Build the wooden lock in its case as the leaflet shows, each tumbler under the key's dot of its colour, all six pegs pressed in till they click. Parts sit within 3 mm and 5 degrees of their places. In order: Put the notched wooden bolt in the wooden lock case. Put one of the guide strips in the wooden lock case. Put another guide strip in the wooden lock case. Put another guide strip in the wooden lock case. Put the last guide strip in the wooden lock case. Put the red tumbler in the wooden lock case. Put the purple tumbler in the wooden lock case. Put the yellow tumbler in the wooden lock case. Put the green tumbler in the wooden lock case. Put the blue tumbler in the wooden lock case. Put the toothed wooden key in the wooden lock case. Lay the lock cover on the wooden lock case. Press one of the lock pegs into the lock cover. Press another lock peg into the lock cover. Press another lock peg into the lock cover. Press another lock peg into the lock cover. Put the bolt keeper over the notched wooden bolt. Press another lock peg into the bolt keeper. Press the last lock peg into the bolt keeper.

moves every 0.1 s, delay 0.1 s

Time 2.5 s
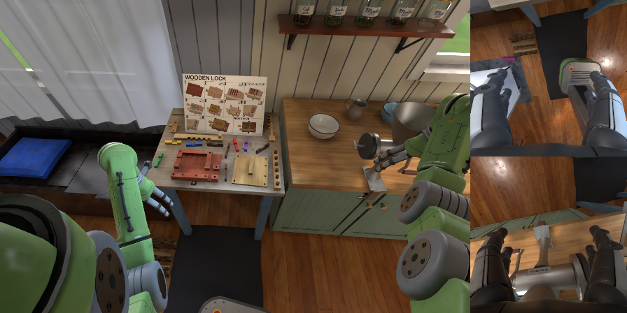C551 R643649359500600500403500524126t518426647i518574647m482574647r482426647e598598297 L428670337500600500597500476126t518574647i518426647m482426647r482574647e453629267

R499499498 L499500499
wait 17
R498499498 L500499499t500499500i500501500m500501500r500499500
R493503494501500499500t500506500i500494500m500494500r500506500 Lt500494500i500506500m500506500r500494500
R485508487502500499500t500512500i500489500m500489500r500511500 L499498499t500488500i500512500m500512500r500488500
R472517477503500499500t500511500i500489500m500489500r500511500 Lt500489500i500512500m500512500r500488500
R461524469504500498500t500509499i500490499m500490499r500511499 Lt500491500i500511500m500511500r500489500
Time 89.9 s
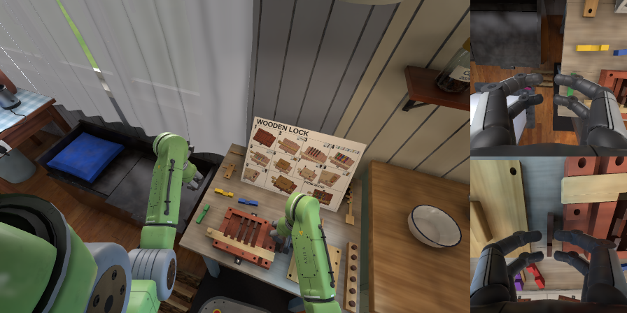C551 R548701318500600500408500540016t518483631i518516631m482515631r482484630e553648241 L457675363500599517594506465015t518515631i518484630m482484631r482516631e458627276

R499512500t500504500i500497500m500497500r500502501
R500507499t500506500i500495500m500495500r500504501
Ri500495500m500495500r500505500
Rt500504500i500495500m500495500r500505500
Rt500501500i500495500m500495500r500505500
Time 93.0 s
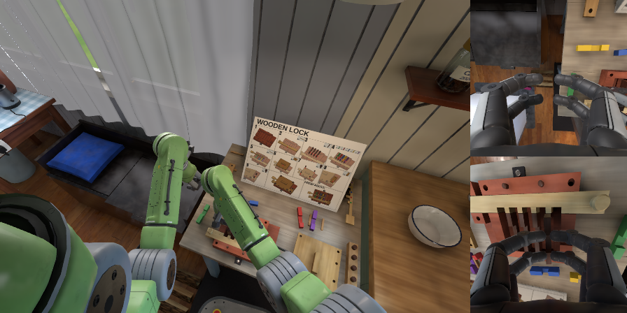C551 R500696332517598489408520535005t518489630i518510630m482510630r482489630e530635273 L458675362500599517594506465015t518515631i518484630m482484631r482516631e458627276

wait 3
R501499499
hold
hold
R501499499
hold
hold
R501502498499501498500
R501504498499501496500
R501503499
R501501500i500492496r500510493
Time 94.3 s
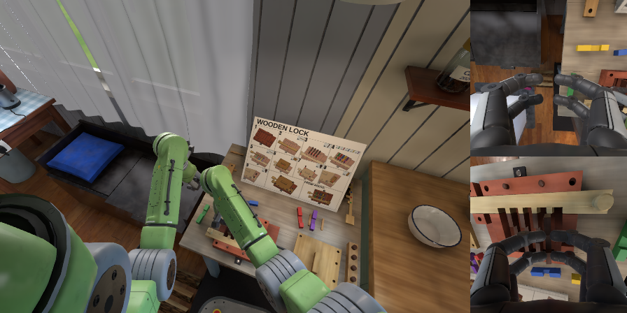C551 R501697332520597487409523535005t518489630i518510630m482510630r482489630e529634274 L458675362500599517594506465015t518515631i518484630m482484631r482516631e458627276

R501501500
R501502500
R501504499502500500500
R501507498503499499500
R501508498503499499500
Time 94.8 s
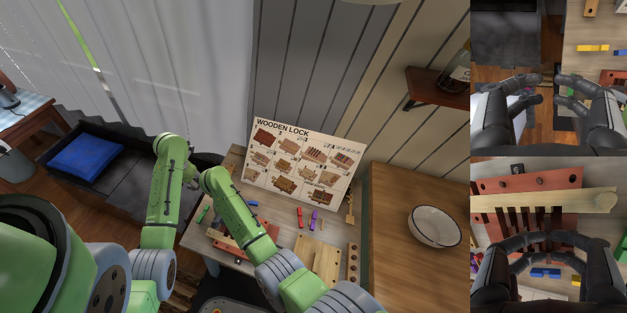C551 R501699332521597489409524535005t518489630i518510630m482510630r482489630e529634274 L458675362500599517594506465015t518515631i518484630m482484631r482516631e458627276

R500508498
R500505499501500500500
R501503499
R501502499
R500502499
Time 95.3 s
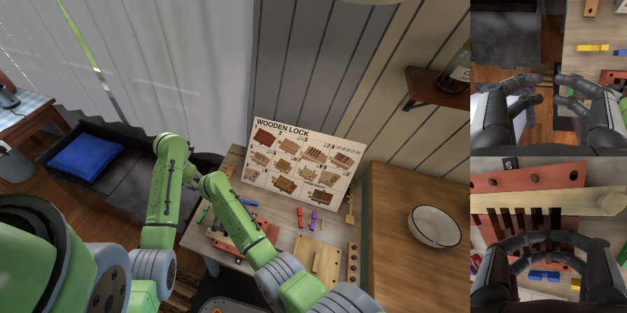C551 R501702333522597492409523535004t518489630i518510630m482510630r482489630e529635273 L458675363500599517594506465015t518515631i518484630m482484631r482516631e458627276

hold
R500502499
R500502499500500501500
R501503499501500503500
R503503498503500508500
